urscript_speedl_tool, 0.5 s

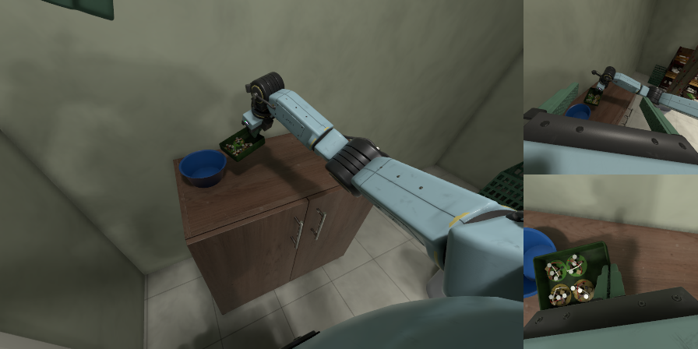R -22 355 626, -18 88 45, 74 -18 65, 2. L -186 -9 256, 56 31 76, 77 14 -62, 110. Camera 1296, 0 66 75, 100 0 0

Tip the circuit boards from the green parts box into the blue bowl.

speedl(in_tool([0.062, -0.036, -0.030, -0.35, -0.01, -0.29]), a=5) # right
rq_move(255) # right
speedl(in_tool([0.000, 0.000, 0.000, 0.00, 0.00, 0.00]), a=5) # left
rq_move(0) # left
